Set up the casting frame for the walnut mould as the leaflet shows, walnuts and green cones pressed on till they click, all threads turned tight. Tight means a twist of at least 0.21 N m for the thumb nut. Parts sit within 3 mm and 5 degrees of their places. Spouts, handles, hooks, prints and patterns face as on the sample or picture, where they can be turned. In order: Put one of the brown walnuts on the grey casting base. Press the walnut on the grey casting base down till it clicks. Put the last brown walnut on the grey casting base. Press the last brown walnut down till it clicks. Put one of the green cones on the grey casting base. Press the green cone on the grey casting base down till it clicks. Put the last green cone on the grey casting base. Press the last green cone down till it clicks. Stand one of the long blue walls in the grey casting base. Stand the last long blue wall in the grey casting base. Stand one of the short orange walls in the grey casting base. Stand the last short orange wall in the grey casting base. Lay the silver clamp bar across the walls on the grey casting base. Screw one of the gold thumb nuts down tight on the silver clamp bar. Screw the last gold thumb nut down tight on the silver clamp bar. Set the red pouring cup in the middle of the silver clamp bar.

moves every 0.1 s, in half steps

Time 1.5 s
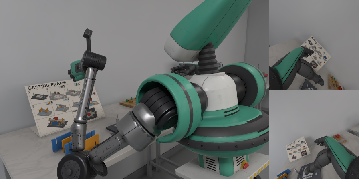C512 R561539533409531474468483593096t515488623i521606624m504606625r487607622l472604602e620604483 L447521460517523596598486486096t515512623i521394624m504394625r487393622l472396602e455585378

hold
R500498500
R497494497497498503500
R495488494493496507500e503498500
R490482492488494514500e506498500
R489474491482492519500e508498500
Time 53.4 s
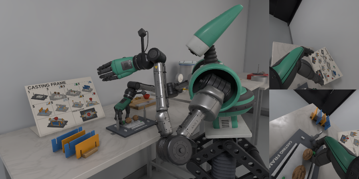C512 R479604516499600498427498432022t516528625i524565626m506566625r490541558l478541552e560577584 L474521461457523587587486547096t515512623i521394624m504394625r487393622l472396602e528585399

Rr500500505l501499503
R500486500m500499500r500500503l501498505
R500466500r500500502l501499504
R493458498504508496500r500500502
R485466495508518490500r500500502
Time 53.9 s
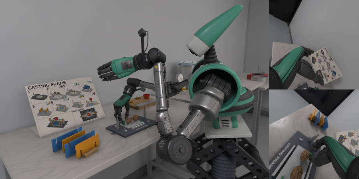C512 R478599516501600500425501434022t515528625i524566626m506565625r490541564l479539558e558574584 L474521461457523587587486547096t515512623i521394624m504394625r487393622l472396602e528585399

R476484492512526486500r500500502l500500501
R475500490514528485500l500500501
R476510492514526485500r500500502
R481510493511522488500
R489508497507514493500
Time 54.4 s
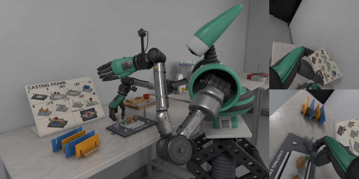C512 R473599514515599508414517452022t515528625i524566626m506565625r490541566l479539560e550569575 L474521461457523587587486547096t515512623i521394624m504394625r487393622l472396602e528585399

R496508498503506497500
R499510501
R500512500
R500514500
R501520499t499501500
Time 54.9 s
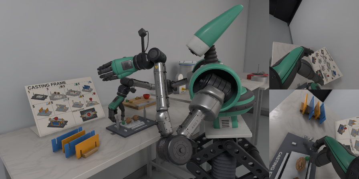C512 R473601514515598508413517454023t515527625i524566626m506565625r490541566l479539560e549569574 L474521461457523587587486547096t515512623i521394624m504394625r487393622l472396602e528585400

R500528500
R500536500
R501536501t501502499
Rt502504499
hold
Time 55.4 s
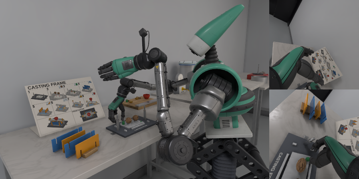C512 R473601513516598509413518453025t513526624i524566626m506565625r490541566l479539560e549569573 L475521461457523587587486547096t515512623i521394624m504394625r487393622l472396602e528585400

Rt504505500
hold
R501528504t504503501i500503500m500503500
R501512504t505503501
R502494511499502501500m500503500
R503476530498504504500
R504466553500508506500t503500500
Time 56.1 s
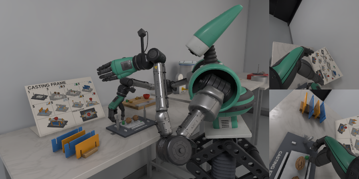C512 R473600516516598509413518455025t517528625i524569626m506568625r490541566l479539560e549569575 L473521461457523587587486547096t515512623i521394624m504394625r487393622l472396602e528585399

R507474582500514506500t499498500
R509490602498516504500t498497500e544498563
R507500615498518504500t497497500e551500565
R506502614500518506500e552500561
R507502612500518506500
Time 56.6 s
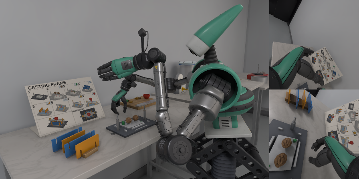C512 R474596540512599506407514467028t515525625i524569626m506568625r490541566l479539560e560568589 L474521461457523587587486547096t515512623i521394624m504394625r487393622l472396602e528585400

R509500611500518506500
R507498612500518506500
R508500614500518506500
R508502614500518506500
R507500612501518504500
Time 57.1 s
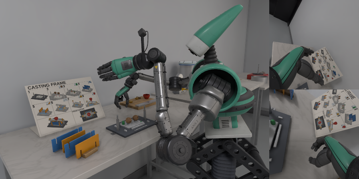C512 R476597569508600504402508482028t515525625i524569626m506568625r490541566l479539560e573568600 L474521461457523587587486547096t515512623i521394624m504394625r487393622l472396602e528585399

R507500612501518504500
R507500612500518506500
R507500615500518506500e537486523
R507500612498518504500e530484519
R507500612500518506500
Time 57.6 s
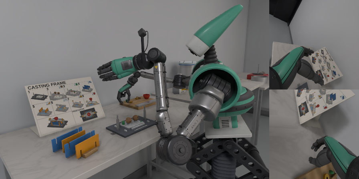C512 R478596598504600503400504498028t515525625i524569626m506568625r490541566l479539560e582565606 L474521461457523587587486547096t515512623i521394624m504394625r487393622l472396602e528585400

R507500612500518506500
R507502612500518506500
R506498611500518506500
R506500602501516504500
R505498587501514504500
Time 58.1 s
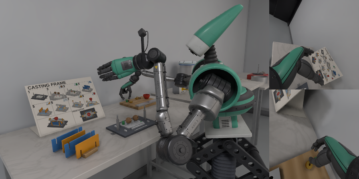C512 R480597626500600502401500513028t515525625i524569626m506568625r490541566l479539560e585564608 L474521461457523587587486547096t515512623i521394624m504394625r487393622l472396602e528585400

R505500563501510504500
R504500540501506501500
R502500520501504501500
hold
hold
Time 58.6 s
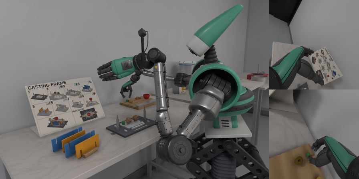C512 R480597635498600502402498519028t515525625i524569626m506568625r490541566l479539560e585563608 L474521461457523587587486547096t515512623i521394624m504394625r487393622l472396602e528585400

hold
hold
R497516497499500499500
R497532494
R497540494
R499534499t500504500i500496500m500497500
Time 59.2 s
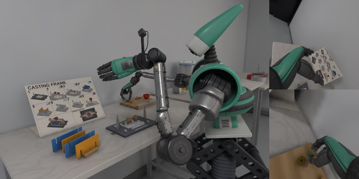C512 R480602634499600502402499519028t515525625i524569626m506568625r490541566l479539560e584565607 L474521461457523587587486547096t515512623i521394624m504394625r487393622l472396602e528585399

R500522500t500506500i500493500m500495500
Rm500495500
R500502500t500505500i500493500m500495500
R500502500t500505500i500493500m500495500
R500500500t500505500i500493500m500495500
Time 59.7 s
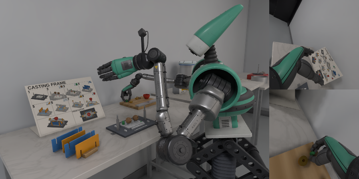C512 R480605634499600502402499519014t515532625i524559626m506561625r490541566l479539560e584566607 L474521461457523587587486547096t515512623i521394624m504394625r487393622l472396602e528585400

Rt500506500i500493499m500495500
Rt500501499i499498499m500495500
R500502500m500497500
Rt501508498i499495499m500498499r500500499
Rt501514497i499492498m500497498r500500497l500500498
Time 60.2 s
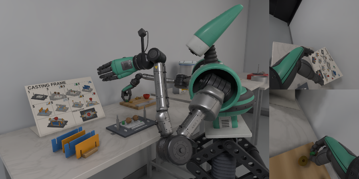C512 R480605634499600502402499519010t515532625i524557626m507557626r490541566l479539560e584566607 L474521461457523587587486547096t515512623i521394624m504394625r487393622l472396602e528585400

Rt502518495i499491497m499496497l501500497
Rm499495497r500500497
Rt502515495m499494497r500500497l501501497
R500492500i497492497
R502476496r500500497l500500498
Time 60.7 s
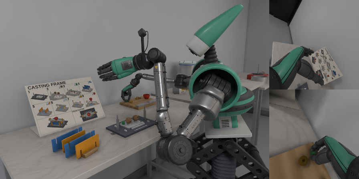C512 R480605634499600502402499519007t515535624i525556626m506558625r490541562l479540555e585566607 L474521461457523587587486547096t515512623i521394624m504394625r487393622l472396602e528585400

R505460479500492500500r500500497l500500498
R511458450500482500500e519486512
R518462422497472500500i498491497r500501497l500501498
R523464406499464499500
R523464401499462499500
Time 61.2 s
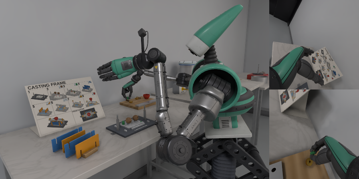C512 R483595621499600501400499502007t515535624i524556626m506558625r490541558l478541553e589563609 L474521461457523587587486547096t515512623i521394624m504394625r487393622l472396602e528585399

R522464396500460500500r500501498l500501498
R522466396497460500500
R524468395497460500500
R524470395499460499500
R524472395500460500500
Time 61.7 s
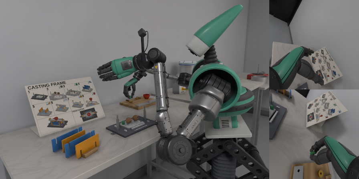C512 R488587595498600501405499468007t515535624i524556626m506558625r490542556l478542551e591563610 L474521461457523587587486547096t515512623i521394624m504394625r487393622l472396602e528585399

R524476395499460499500
R524480395497462500500e485500495
R522482396497462500500
R524486398499460499500
R522492396499460499500
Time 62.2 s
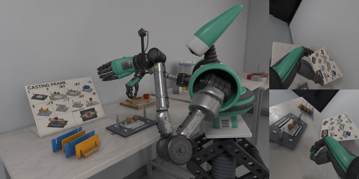C512 R494582568498600500421498438007t515535624i524556626m506558625r490542556l478542551e587564608 L474521461457523587587486547096t515512623i521394624m504394625r487393622l472396602e528585400

R522494396500460500500
R522496396499462501500
R524498398500462500500
R524504398499462499500
R522508399499460499500
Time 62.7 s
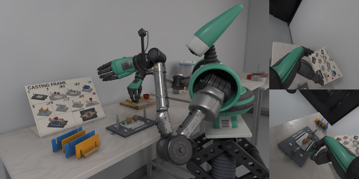C512 R500582542498600500446499416007t515535624i524556626m506558625r490542556l478542551e577567603 L474521461457523587587486547096t515512623i521394624m504394625r487393622l472396602e528585399

R520524403499464499500
R518542416500468500500e472520472
R516560437499476501500e487524480
R512570460499484501500t501513496m500493497r499501500
R505566479
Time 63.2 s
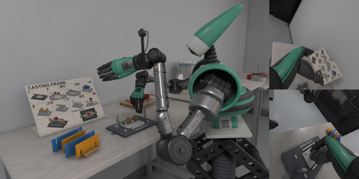C512 R504593523498600499469498405007t515535624i524556626m506558625r490542556l478542551e571573596 L474521461457523587587486547096t515512623i521394624m504394625r487393622l472396602e528585400

R502552490500498500500
R500530497
R500514500
hold
hold
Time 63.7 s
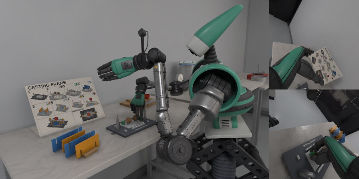C512 R504601522498600499470498405007t514535625i524556626m506558625r489543556l478542551e572576596 L474521461457523587587486547096t515512623i521394624m504394625r487393622l472396602e528585399

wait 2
R503500500
R503506500
R504508502499500499500
R503508500
R501504501
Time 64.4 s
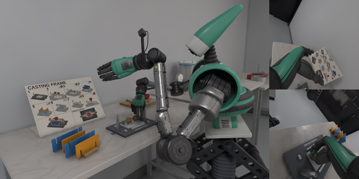C512 R504602522499600498470498405007t514535625i524556626m506558625r489543556l478542551e573577596 L474521461457523587587486547096t515512623i521394624m504394625r487393622l472396602e528585399

R500504500
R500504500
hold
R500502500
R500502500
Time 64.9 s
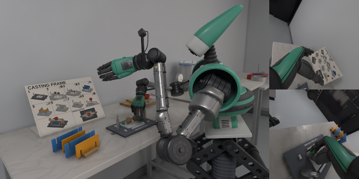C512 R504603522499600498470498405007t514535625i524556626m506558625r489543556l478542551e573577596 L474521461457523587587486547096t515512623i521394624m504394625r487393622l472396602e528585400

R500504500
hold
R500502500
R501502499
R501504499
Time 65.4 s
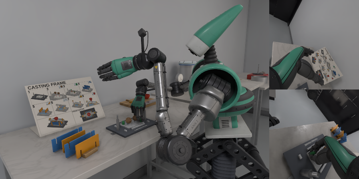C512 R504604522499600498470498405007t514535625i524556626m506558625r489543556l478542551e573577596 L474521461457523587587486547096t515512623i521394624m504394625r487393622l472396602e528585399

hold
R500502500
hold
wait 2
Rt501507498i499495498m500497498
R500498500t500501500i500499500m500499500
